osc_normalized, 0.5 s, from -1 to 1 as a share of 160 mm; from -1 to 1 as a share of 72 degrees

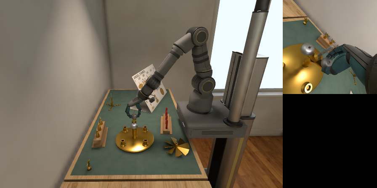R 450 86 939, -1 1 -100, 100 1 -1, 31, tips 12 16 105, 20 60 105, 5 61 105. Base. Camera 398 870 1414, 1 -92 -40, -100 -1 -1

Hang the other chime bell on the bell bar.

[-0.004, -0.001, -0.027, 0.000, 0.000, 0.000, 0.60, 0.000, 0.000, 0.000, 0.000, 0.000, 0.000, 0.000, 0.000, 0.000, 0.000, 0.000, 0.000]
